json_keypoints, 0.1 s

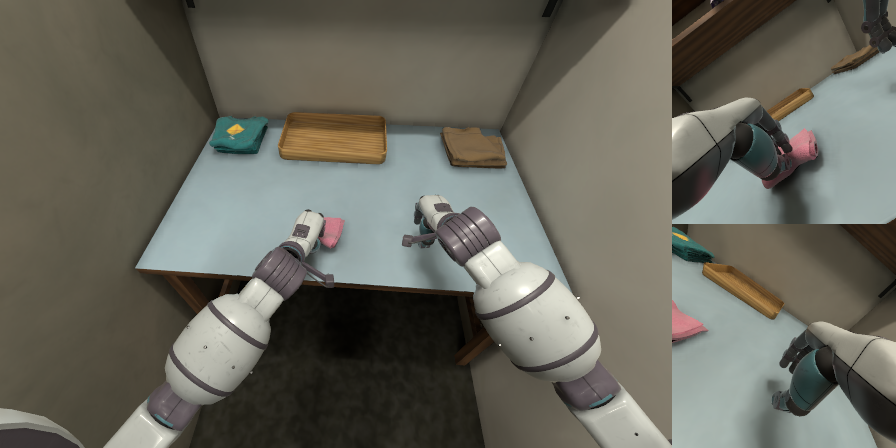R 624 -181 903, 21 0 -98, 98 0 21, 45, tips 21 25 153, 30 91 154, 6 91 155. L 622 99 853, 46 -5 -88, -88 9 -47, 2, tips 20 -46 152, 31 -68 154, 6 -69 154. Base. Camera 125 6 1528, 63 5 -78, 8 -100 0
{"right": {"points": [598.8, -180.7, 1020.0, 592.3, -180.6, 895.8, 656.2, -180.9, 909.6], "thumb": [20.9, 25.3, 152.9], "index": [29.9, 91.1, 154.5], "middle": [5.8, 91.1, 154.6]}, "left": {"points": [566.5, 104.7, 958.8, 612.6, 99.7, 847.5, 631.9, 97.7, 857.8], "thumb": [20.4, -46.2, 152.4], "index": [30.9, -67.7, 153.8], "middle": [6.2, -69.3, 153.6]}, "base": [0.0, 0.0, 0.000]}

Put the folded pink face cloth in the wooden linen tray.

{"right": {"points": [598.8, -180.7, 1019.8, 592.1, -180.7, 895.6, 656.2, -180.9, 909.5], "thumb": [21.0, 25.0, 152.9], "index": [29.9, 91.1, 154.4], "middle": [5.8, 90.3, 154.5]}, "left": {"points": [567.4, 103.8, 968.1, 615.8, 98.8, 858.0, 633.3, 97.0, 867.6], "thumb": [24.0, -68.0, 144.1], "index": [29.1, -55.0, 148.9], "middle": [5.9, -64.2, 150.7]}, "base": [0.1, 0.0, 0.000]}
